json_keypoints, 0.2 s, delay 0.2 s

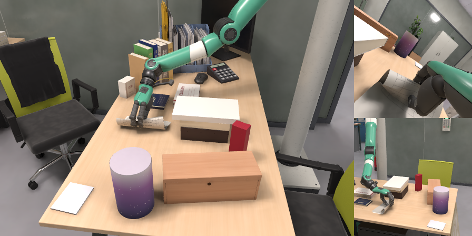R 682 375 765, 12 34 -93, 19 92 35, 15, tips 23 47 149, 30 79 152, 6 85 153. Camera 430 1356 1452, 8 -83 -55, -100 -10 0
{"arm": {"points": [668.4, 334.5, 876.8, 679.0, 358.8, 758.5, 685.7, 390.8, 770.8], "thumb": [23.0, 46.6, 148.8], "index": [29.7, 78.6, 151.7], "middle": [5.9, 85.3, 152.6]}}

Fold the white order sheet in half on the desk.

{"arm": {"points": [676.2, 362.4, 875.8, 679.2, 355.9, 754.2, 687.9, 396.6, 759.4], "thumb": [21.8, 39.3, 152.1], "index": [29.8, 80.9, 154.0], "middle": [5.9, 82.5, 153.5]}}
